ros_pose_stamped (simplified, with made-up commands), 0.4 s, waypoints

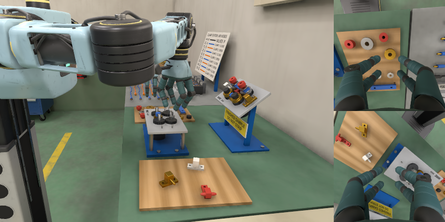R 441 -122 181, 0 1 -100, -59 81 1, 25, tips 19 -21 131, 19 20 131, -19 20 131, -19 -21 131. L 408 311 96, -1 0 -100, 7 100 0, 36, tips 19 26 131, 19 -26 131, -19 -26 131, -19 26 131. Base. Camera 308 -759 392, 16 93 -34, 99 -16 3
right_pose: {position: {x: 0.4409, y: -0.1217, z: 0.1812}, orientation: {x: -0.310, y: 0.951, z: 0.005, w: 0.002}}
right_gripper: {position: 0.0254}
right_thumb: {thumb_x: 0.0188, thumb_y: -0.0212, thumb_z: 0.1306}
right_index: {index_x: 0.0186, index_y: 0.0204, index_z: 0.1310}
right_middle: {middle_x: -0.0186, middle_y: 0.0205, middle_z: 0.1308}
right_ring: {ring_x: -0.0186, ring_y: -0.0206, ring_z: 0.1310}
left_pose: {position: {x: 0.4077, y: 0.3110, z: 0.0963}, orientation: {x: -0.037, y: -0.999, z: 0.000, w: 0.004}}
left_gripper: {position: 0.0359}
left_thumb: {thumb_x: 0.0186, thumb_y: 0.0259, thumb_z: 0.1312}
left_index: {index_x: 0.0186, index_y: -0.0262, index_z: 0.1311}
left_middle: {middle_x: -0.0186, middle_y: -0.0262, middle_z: 0.1311}
left_ring: {ring_x: -0.0186, ring_y: 0.0258, ring_z: 0.1312}
base: {forward: 0.0000, left: 0.0000, turn_left: 0.000}

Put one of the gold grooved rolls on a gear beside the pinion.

right_pose: {position: {x: 0.4725, y: -0.2610, z: 0.1587}, orientation: {x: -0.570, y: 0.821, z: 0.002, w: 0.000}}
right_thumb: {thumb_x: 0.0188, thumb_y: -0.0221, thumb_z: 0.1308}
right_index: {index_x: 0.0186, index_y: 0.0208, index_z: 0.1311}
right_middle: {middle_x: -0.0186, middle_y: 0.0206, middle_z: 0.1309}
right_ring: {ring_x: -0.0186, ring_y: -0.0204, ring_z: 0.1311}
left_pose: {position: {x: 0.4070, y: 0.3111, z: 0.0553}, orientation: {x: -0.031, y: -1.000, z: -0.001, w: -0.001}}
left_gripper: {position: 0.0357}
left_thumb: {thumb_x: 0.0186, thumb_y: 0.0254, thumb_z: 0.1313}
left_index: {index_x: 0.0186, index_y: -0.0258, index_z: 0.1315}
left_middle: {middle_x: -0.0186, middle_y: -0.0258, middle_z: 0.1315}
left_ring: {ring_x: -0.0186, ring_y: 0.0258, ring_z: 0.1314}
base: {forward: -0.0002, left: -0.0001, turn_left: 0.000}
